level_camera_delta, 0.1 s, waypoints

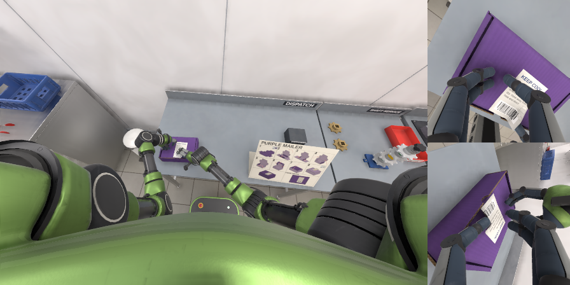R -202 841 335, -74 51 43, -44 -86 26, 29, tips 0 -24 145, 12 23 147, -12 23 147. L -290 864 405, 1 98 18, 90 -9 44, 14, tips 0 16 146, 12 -15 146, -12 -15 146. Base. Camera 962, 0 90 44, 100 0 0

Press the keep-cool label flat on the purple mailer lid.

R497502502495492490499t500500500i500500500m500500500 L500506499500499500505t500501500i500500500m500486504 B500500500
